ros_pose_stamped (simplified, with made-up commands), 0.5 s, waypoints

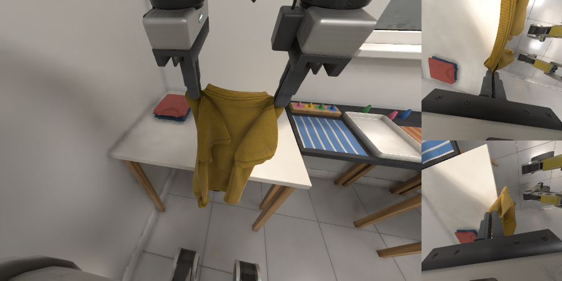R 365 -71 321, 20 2 -98, -98 2 -20, 4. L 368 87 320, 21 -2 -98, -98 1 -21, 3. Base. Camera 121 14 438, 70 12 -70, 17 -99 0
right_pose: {position: {x: 0.3652, y: -0.0706, z: 0.3211}, orientation: {x: -0.698, y: 0.709, z: -0.065, w: 0.080}}
right_gripper: {position: 0.0043}
left_pose: {position: {x: 0.3675, y: 0.0869, z: 0.3203}, orientation: {x: -0.699, y: 0.708, z: -0.080, w: 0.067}}
left_gripper: {position: 0.0031}
base: {forward: 0.0000, left: 0.0000, turn_left: 0.000}

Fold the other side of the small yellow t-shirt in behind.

right_pose: {position: {x: 0.3659, y: -0.0706, z: 0.3180}, orientation: {x: -0.698, y: 0.709, z: -0.064, w: 0.079}}
right_gripper: {position: 0.0064}
left_pose: {position: {x: 0.3693, y: 0.0864, z: 0.3165}, orientation: {x: -0.699, y: 0.708, z: -0.078, w: 0.064}}
left_gripper: {position: 0.0000}
base: {forward: 0.0001, left: 0.0000, turn_left: 0.000}
